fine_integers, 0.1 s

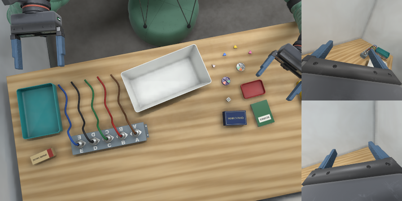R 572 -605 497, 95 -28 -12, -29 -96 -6, 98. L 825 14 343, 51 -86 -7, -86 -51 3, 110. Camera 821 -398 1105, -11 4 -99, 34 94 0
57202,-60545,49689,22158,-3805,19725,9800,82519,1419,34337,16684,-9124,15239,11000

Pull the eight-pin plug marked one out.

59149,-59325,47852,23603,-3577,18283,9000,82554,1329,34370,16669,-9119,15249,11000
